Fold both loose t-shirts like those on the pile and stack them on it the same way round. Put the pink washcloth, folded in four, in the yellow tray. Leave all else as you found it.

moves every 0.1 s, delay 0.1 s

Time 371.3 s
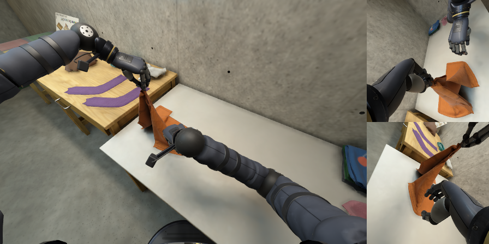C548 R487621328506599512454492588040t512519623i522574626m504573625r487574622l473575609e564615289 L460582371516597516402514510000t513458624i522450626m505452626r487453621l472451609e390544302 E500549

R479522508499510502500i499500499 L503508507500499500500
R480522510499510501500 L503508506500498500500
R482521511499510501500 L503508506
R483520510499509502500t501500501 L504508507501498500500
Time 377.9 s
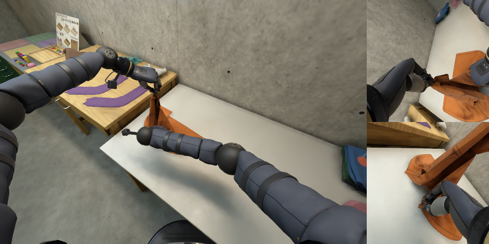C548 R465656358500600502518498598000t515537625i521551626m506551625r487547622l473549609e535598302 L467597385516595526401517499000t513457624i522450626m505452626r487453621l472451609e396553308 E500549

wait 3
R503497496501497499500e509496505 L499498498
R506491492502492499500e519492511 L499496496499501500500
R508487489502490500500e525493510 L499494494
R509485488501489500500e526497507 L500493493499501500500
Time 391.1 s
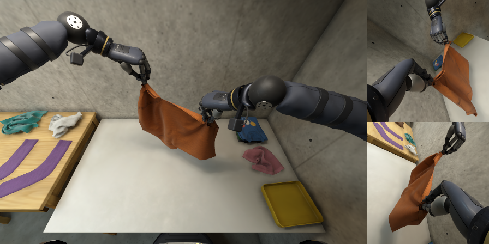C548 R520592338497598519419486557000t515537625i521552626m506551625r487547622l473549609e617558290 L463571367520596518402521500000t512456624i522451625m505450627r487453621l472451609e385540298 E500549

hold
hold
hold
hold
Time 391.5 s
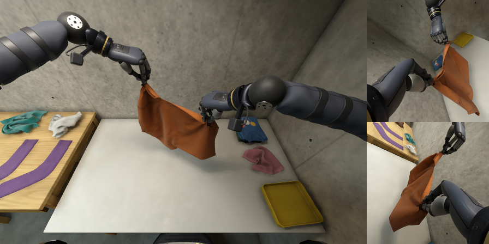C548 R520592338497598519419486557000t515537625i521552626m506551625r487547622l473549609e617558290 L463571367520596518402521500000t512456624i522451625m505450627r487453621l472451609e385540298 E500549

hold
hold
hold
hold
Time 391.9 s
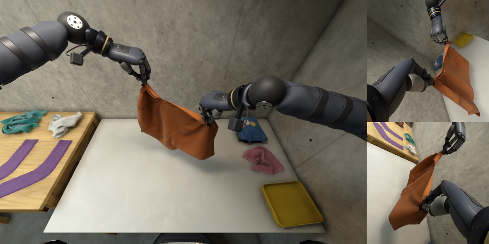C548 R520592338497598519419486557000t515537625i521552626m506551625r487547622l473549609e617558290 L463571367520596518402521500000t512456624i522451625m505450627r487453621l472451609e385540298 E500549

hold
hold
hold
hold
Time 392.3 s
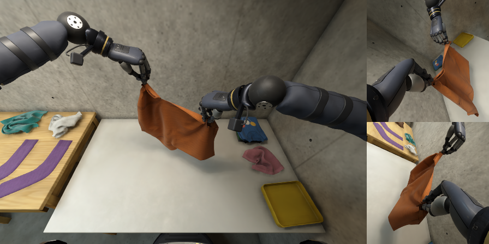C548 R520592338497598519419486557000t515537625i521552626m506551625r487547622l473549609e617558290 L463571367520596518402521500000t512456624i522451625m505450627r487453621l472451609e385540298 E500549

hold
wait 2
B499500500
B490500500
B475500500
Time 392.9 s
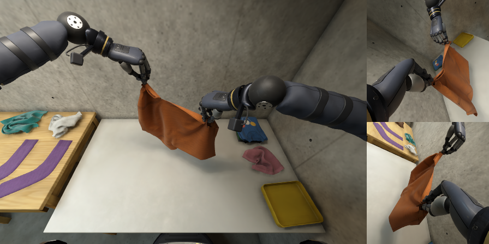C548 R520592338497598519419486557000t515537625i521552626m506551625r487547622l473549609e617558289 L463571367520596517402521500000t512456624i522451625m505450627r487453621l472451609e385540296 E500549

B460500499
B451500499
B448500499
B451500500
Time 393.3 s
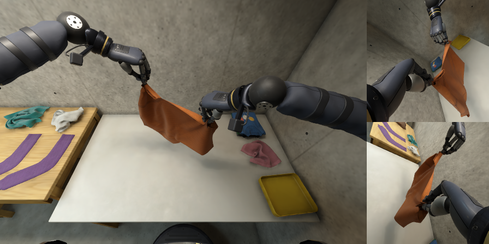C549 R520592336497598519419487557000t515537625i521552626m506551625r487547622l473549609e617558284 L463571365520596517402521500000t512456624i522451625m505450627r487453621l472451609e385540291 E500549

B461500500
B476500500
hold
hold
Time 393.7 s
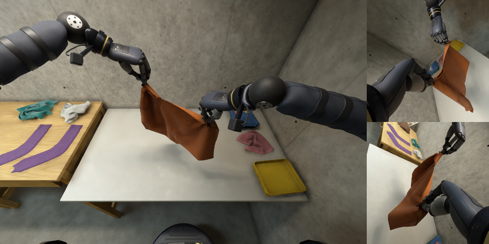C548 R520591338497598520419486557000t515537625i521552626m506551625r487547622l473549609e617558293 L463570367520596519402521500000t512455623i522451625m505450627r487453621l472451609e385541301 E500549

hold
hold
hold
hold
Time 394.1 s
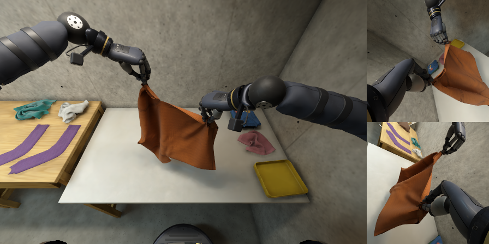C548 R520592338497598519419486557000t515537625i521552626m506551625r487547622l473549609e617558289 L463571367520596517402521500000t512455623i522451625m505450627r487453621l472451609e385540297 E500549

hold
hold
hold
hold
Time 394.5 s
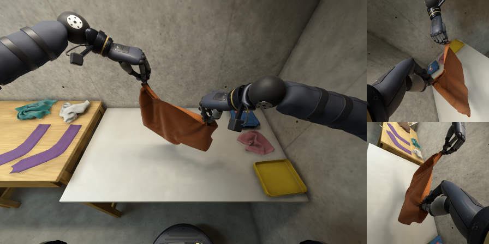C548 R520592338497598519419486557000t515537625i521552626m506551625r487547622l473549609e617558290 L463571367520596518402521500000t512455623i522451625m505450627r487453621l472451609e385540297 E500549

hold
hold
hold
hold
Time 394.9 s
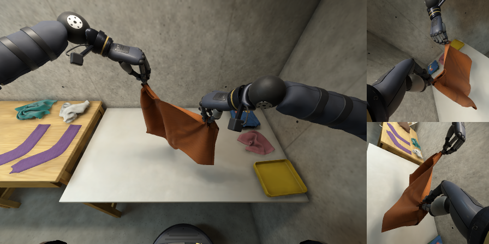C548 R520592338497598519419486557000t515537625i521552626m506551625r487547622l473549609e617558290 L463571367520596518402521500000t512455623i522451625m505450627r487453621l472451609e385540298 E500549

R501500492499496502500 L499501485498499499500
R502500483497492504500 L497500468496498499500
R502499477497490504500 L496498461496498499500
R502498477497490504500 L496497461495499499500e482499478
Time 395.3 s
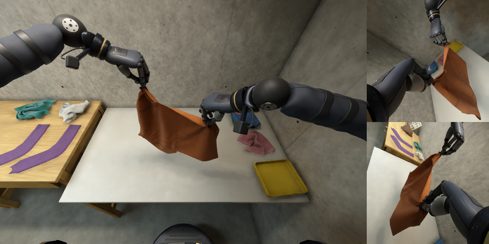C548 R520592333492598516415485551000t515537625i521552626m506551625r487547622l473549609e620558285 L462571358521597514402522497000t512455623i522451625m505450627r487453621l472451609e379541291 E500549

R502499480497491504500 L496499464495499499500e484499479
R502501483496491504500 L497501467495499498500e485501479
R502502484496491504500 L498501470495499498500e486501479
R502500484496492504500 L497500470495499499500
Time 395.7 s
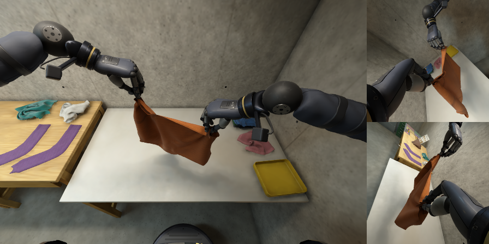C548 R521592324484598510410481539000t515537625i521552626m506551625r487547622l473549609e624559280 L461571343523597508403523494000t512455623i522451625m505450627r487453621l472451609e372541282 E500549

R502499484496493503500 L497500471495499499500
R501500484497493502500 L498500472496499499500
R501501486497494502500 L498500474496499499500
R501501488496494503500 L498500476496499499500
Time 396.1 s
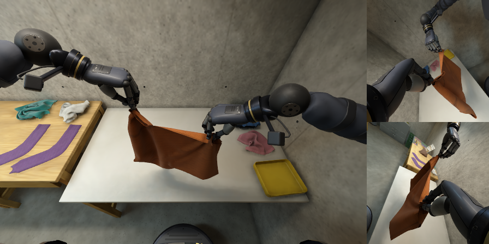C548 R521592317479598503407479531000t515537625i521552626m506551625r487547622l473549609e626559277 L459571330524597503403524491000t512455623i522451625m505450627r487453621l472451609e368542275 E500549

R501500488496494503500 L498500477495499499500
R502500488497494502500 L498500477495499499500
R501501488497495502500 L498501478496500499500
R501501489497495502500 L498501478496500499500
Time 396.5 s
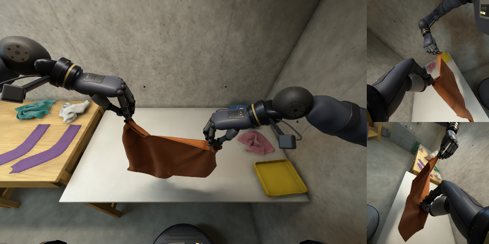C548 R521592312476597497406477524000t515537625i521552626m506551625r487547622l473549609e627560274 L458571320525597497404525488000t512454623i522451625m505450627r487453621l472451609e365544268 E500549

R501501490497495502500 L498501479496499499500
R501501491497495501500 L498501481496499499500
R501501491498496501500 L499501483496500499500
R501502492498496501500 L499501484496500499500
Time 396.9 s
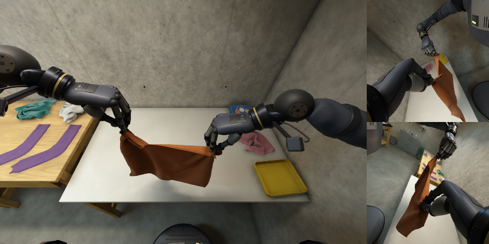C548 R522593307474596491405475518000t515537625i521552626m506551625r487547622l473549609e628561273 L458572311527596492404526485000t512454623i522451625m505450627r487453621l472451609e363545263 E500549

R501502492497497502500 L499501484496500499500
R500501493497497501500 L499501486497500499500
L499501492
R500500499 L500500497499500500500
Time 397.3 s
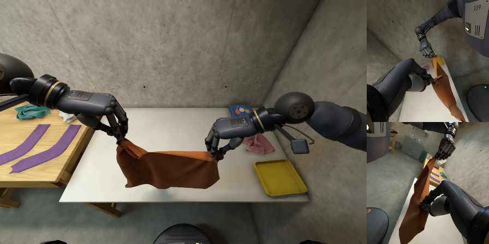C548 R522593304473595486404474514000t515537625i521552626m506551625r487547622l473549609e628562273 L457572305528595488405526484000t511452622i522451625m505449628r487453621l472451609e361547259 E500549

L500500500
hold
hold
hold
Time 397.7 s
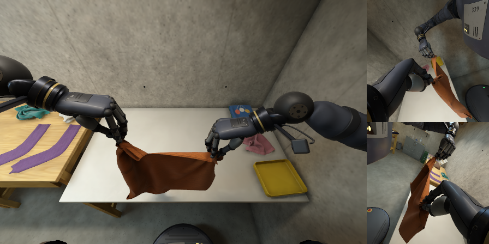C548 R522593304473595486404475514000t515537625i521552626m506551625r487547622l473549609e628562273 L457572304528595487405526484000t511452622i522451625m505449628r487453621l472451609e362546259 E500549

hold
hold
hold
hold
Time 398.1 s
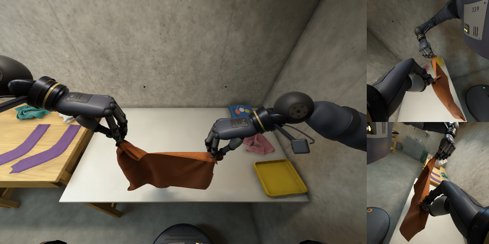C548 R522593304473595486404475514000t515537625i521552626m506551625r487547622l473549609e628562273 L457572304528595487405526484000t511452622i522451625m505449628r487453621l472451609e362546259 E500549

hold
hold
hold
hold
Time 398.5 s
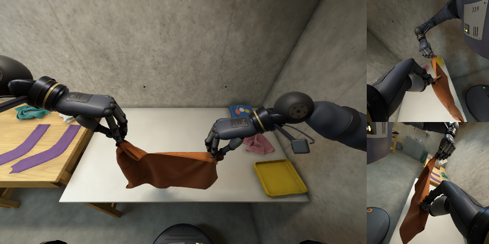C548 R522593304473595486404475514000t515537625i521552626m506551625r487547622l473549609e628562273 L457572304528595487405526484000t511452622i522451625m505449628r487453621l472451609e362546259 E500549

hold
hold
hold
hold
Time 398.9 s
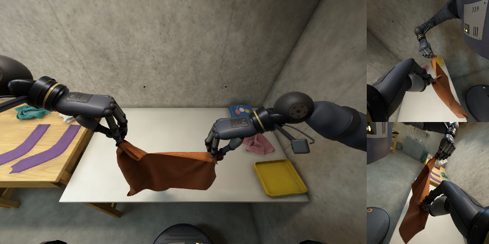C548 R522593304473595486404475514000t515537625i521552626m506551625r487547622l473549609e628562273 L457572304528595487405526484000t511452622i522451625m505449628r487453621l472451609e362546259 E500549

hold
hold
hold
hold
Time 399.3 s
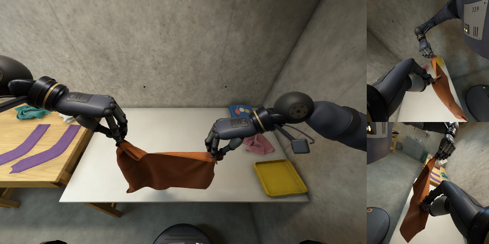C548 R522593304473595486404475514000t515537625i521552626m506551625r487547622l473549609e628562273 L457572304528595487405526484000t511452622i522451625m505449628r487453621l472451609e362546259 E500549

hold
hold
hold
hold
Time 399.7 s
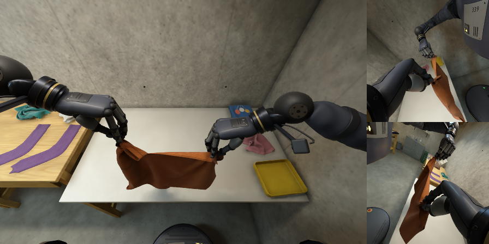C548 R522593304473595486404475514000t515537625i521552626m506551625r487547622l473549609e628562273 L457572304528595487405526484000t511452622i522451625m505449628r487453621l472451609e362546259 E500549

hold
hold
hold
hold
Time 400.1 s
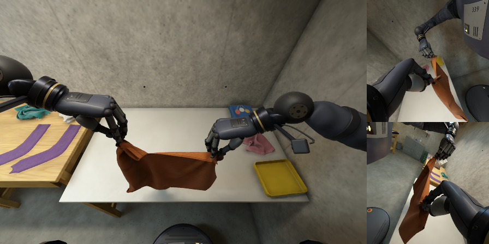C548 R522593304473595486404475514000t515537625i521552626m506551625r487547622l473549609e628562273 L457572304528595487405526484000t511452622i522451625m505449628r487453621l472451609e362546259 E500549

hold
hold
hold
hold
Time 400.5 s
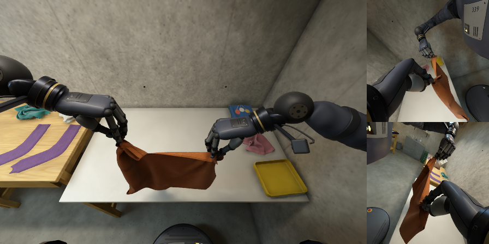C548 R522593304473595486404475514000t515537625i521552626m506551625r487547622l473549609e628562273 L457572304528595487405526484000t511452622i522451625m505449628r487453621l472451609e362546259 E500549

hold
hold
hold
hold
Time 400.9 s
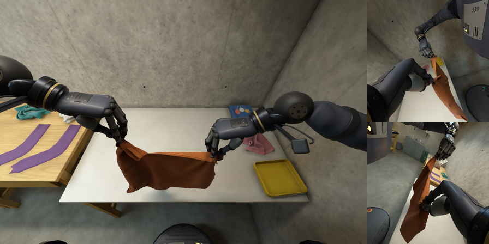C548 R522593304473595486404475514000t515537625i521552626m506551625r487547622l473549609e628562273 L457572304528595487405526484000t511452622i522451625m505449628r487453621l472451609e362546259 E500549

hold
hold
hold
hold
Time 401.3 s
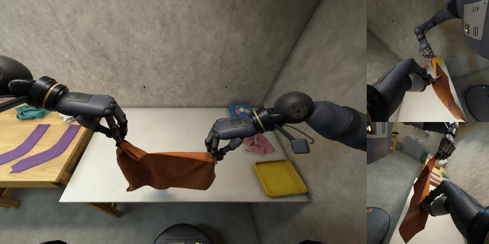C548 R522593304473595486404475514000t515537625i521552626m506551625r487547622l473549609e628562273 L457572304528595487405526484000t511452622i522451625m505449628r487453621l472451609e362546259 E500549

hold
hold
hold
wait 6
R500502509 L500502509
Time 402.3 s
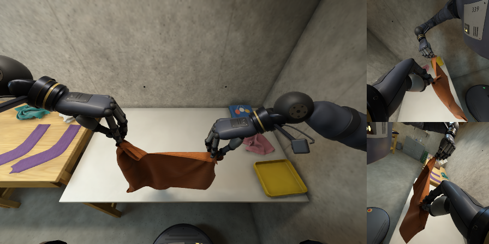C548 R522593304473595486404475514000t515537625i521552626m506551625r487547622l473549609e628562273 L457572304528595487405526484000t511452622i522451625m505449628r487453621l472451609e362546259 E500549

R500504518e496500508 L500503518e504496512
R500505522 L500505523e504494514
R500505523 L500506523
R500506521 L500507521
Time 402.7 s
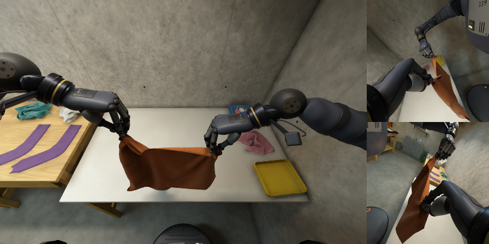C548 R522595311473595486404474514000t515537625i521552626m506551625r487547622l473549609e625563277 L457574312528595487405526484000t511452622i522451625m505449628r487453621l472451609e363545265 E500549

R500507520 L500506520
R500508519501501500500 L500507519
R500509519 L500509519501499500500
R500511520 L500511520
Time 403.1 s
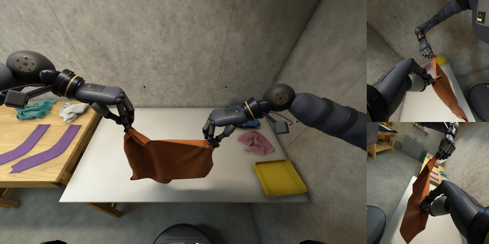C548 R522598320472595487404474515000t515537625i521552626m506551625r487547622l473549609e623566281 L457577321528595487405526484000t511452622i522451625m505449628r487453621l472451609e366545271 E500549

R500513520501501500500 L500513520501499500500
R500514520 L501514520501499500500
R501515519501502500500 L501515519502498500500
R501516519502502500500 L500516519502498501500
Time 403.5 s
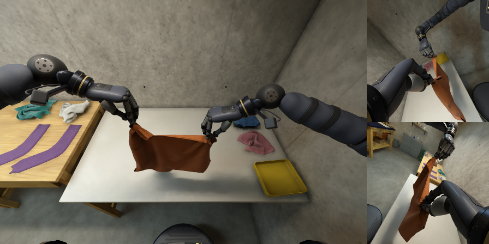C548 R522604329472595488405474515000t515537625i521552626m506551625r487547622l473549609e619569284 L458583329528595488405526483000t511452622i522451625m505449628r487453621l472451609e368547276 E500549

R501517519502502500500e494505506 L500517519501498501500
R501518519502502500500e494504506 L501518519501498500500
R501518519502503500500 L501518519502498500500
R501519518502503499500 L501519519502498501500e506502510
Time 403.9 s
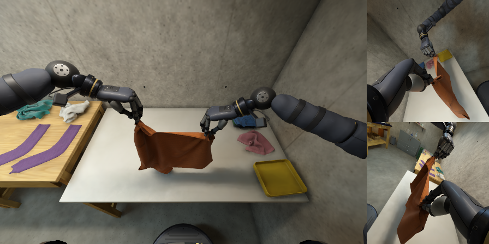C548 R523612337472596491405474518000t515537625i521552626m506551625r487547622l473549609e617572287 L458591338528596491405526481000t511452622i522451625m505449628r487453621l472451609e371550281 E500549

R501519518502502499500 L501519518502498501500
R501519518502502500500 L501518518502498500500
R501519518502503500500 L501519518502497500500
R501519518502503500500 L501519518502497500500
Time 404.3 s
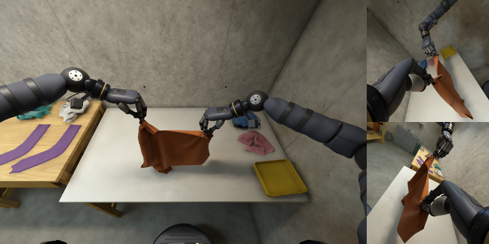C548 R523620345472596494406474520000t515537625i521552626m506551625r487547622l473549609e613576289 L458599346528596494406526479000t511452622i522451625m505449628r487453621l472451609e374552286 E500549

R501518518502502500500 L501518517502498501500
R501517517501502499500 L501517517502498501500
R500516517501503499500 L501516517502498500500
R501516517502503500500 L501516517501498500500
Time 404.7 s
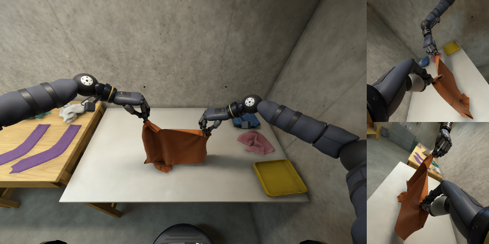C548 R524628353473596497406474523000t515537625i521552626m506551625r487547622l473549609e609580292 L459607354527596498406526476000t511452622i522451625m505449628r487453621l472451609e377555290 E500549

R501516517502502500500 L501516517501498500500e510505512
R501516517501502499500 L501516517502498500500
R500515517501502499500e488504508 L500515517502498501500
R500515516502502500500e488504508 L501515516501498501500
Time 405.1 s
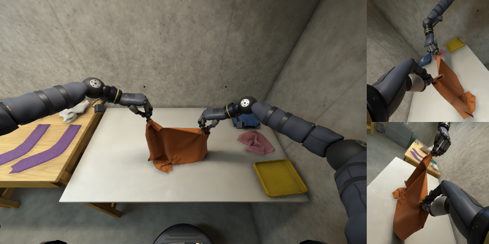C548 R524635361473596500407474526000t515537625i521552626m506551625r487547622l473549609e604583295 L459614362527596500407526474000t511452622i522451625m505448628r487453621l472451609e381558295 E500549

R501516516502502500500 L501515516501498500500
R501516516501502500500 L501515516502498500500
R501515516501502500500 L501515516502498501500
R501515515501502499500 L500516516501498501500
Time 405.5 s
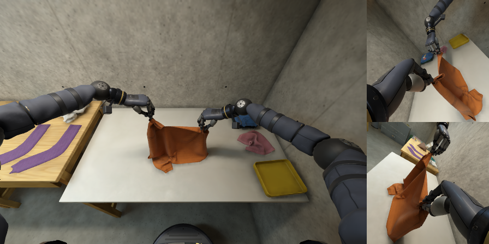C548 R524642368473596502408474528000t515537625i521552626m506551625r487547622l473549609e598586297 L460621369527596502408526472000t511452622i522451625m505448628r487453621l472451609e386562299 E500549

R501515516502503499500 L501516516501498500500
R500515516 L501515516501498500500
R501515515501502500500 L501515515501498501500
R501515515501502500500 L501515515502498501500
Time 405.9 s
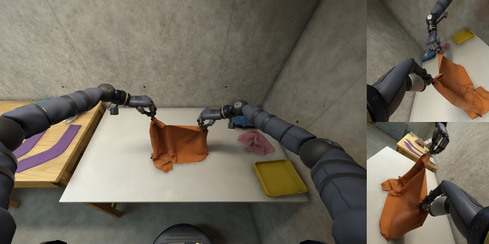C548 R525649375474596504408474531000t515537625i521552626m506551625r487547622l473549609e591589300 L460628376526596504408526470000t511452622i522451625m505448628r487453621l472451609e392567302 E500549

R501515515502503499500 L501515515502498500500
R500515515 L501514515501498500500
R500515516501502499500 L501515514501497501500
R500515516501503500500 L501515515e516506508
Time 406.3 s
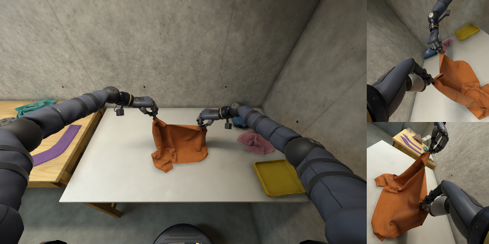C548 R525656382475597507409474533000t515537625i521552626m506551625r487547622l473549609e582592303 L461634383525597506409526468000t511452622i522451625m505448628r487453621l472451609e398572305 E500549

R501515515502503500500 L500515515502498500500
R501514514502502499500 L501514515502498500500
R501513513501502499500 L501514513501498501500
R500508508 L500508508
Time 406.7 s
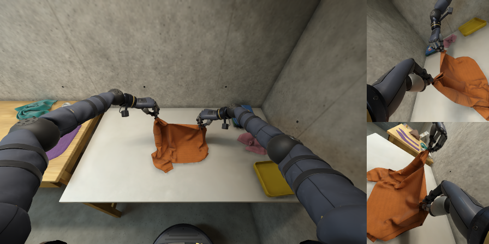C548 R525662389476597509410474536000t515537625i521552626m506551625r487547622l473549609e568592308 L461641389525596509410526465000t511452622i522451625m505448628r487453621l472451609e406576309 E500549

hold
hold
L501499499
hold
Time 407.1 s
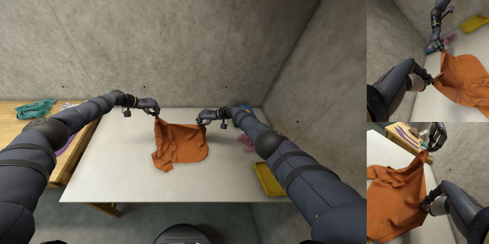C548 R526663390476597510411474537000t515537625i521552626m506551625r487547622l473549609e565591308 L461642390524597509410526465000t511452622i522451625m505448628r487453621l472451609e407576309 E500549

L500500500500499500500
R500501500
hold
R500500500
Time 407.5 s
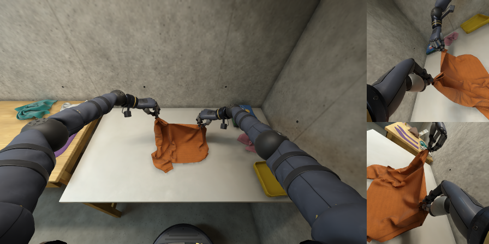C548 R526664390476597510411474537000t515537625i521552626m506551625r487547622l473549609e565591308 L461642391524597509410526464000t511452622i522451625m505448628r487453621l472451609e407576309 E500549

hold
hold
hold
hold
hold
